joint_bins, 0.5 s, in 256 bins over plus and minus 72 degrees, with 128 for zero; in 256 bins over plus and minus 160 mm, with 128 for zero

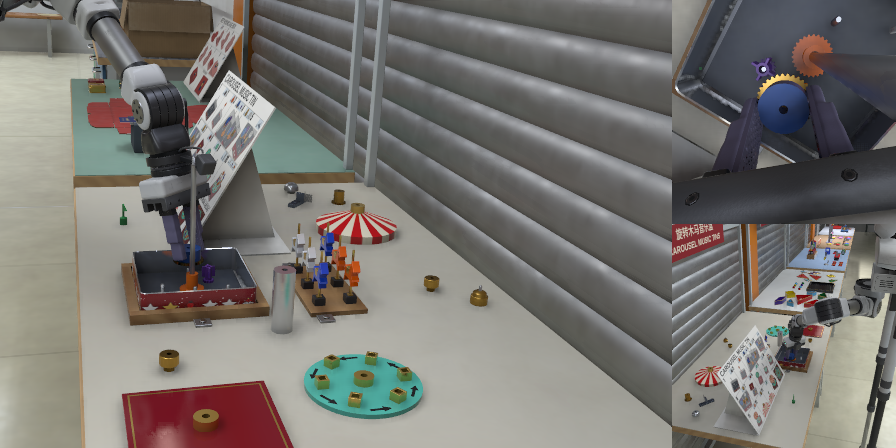R joints -70 106 117 137 107 46 154, 592 15 59, 19 -18 -97, -69 -72 0, 36. Torso joints 676. Base. Camera 443 -1183 509, 29 90 -31, 96 -29 7

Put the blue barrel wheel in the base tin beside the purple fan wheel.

130 123 133 125 135 128 126 61 128 128 128 128
